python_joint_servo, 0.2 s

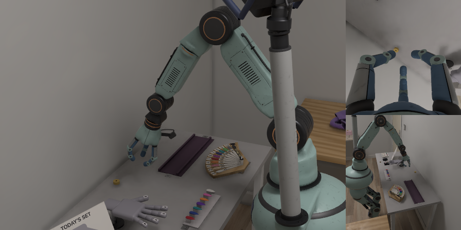R joints -2 24 117 -1 10 -103, 506 20 914, 36 2 -93, -25 97 -8, 40, tips 0 -28 147, 24 14 147, -24 14 147. Torso joints 282. Base. Camera -337 1314 1753, 44 -80 -40, -88 -47 -3
arm.servo_j([-0.037, 0.427, 2.043, -0.011, 0.177, -1.792])
arm.gripper.move(0.040)
arm.move_thumb(0.000, -0.028, 0.147)
arm.move_index(0.024, 0.014, 0.147)
arm.move_middle(-0.024, 0.014, 0.147)
torso.move(0.282)
base.move(0.000, 0.000, 0.000)

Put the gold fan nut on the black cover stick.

arm.servo_j([-0.040, 0.479, 1.941, -0.024, 0.305, -1.760])
arm.move_index(0.025, 0.014, 0.147)
arm.move_middle(-0.025, 0.014, 0.146)
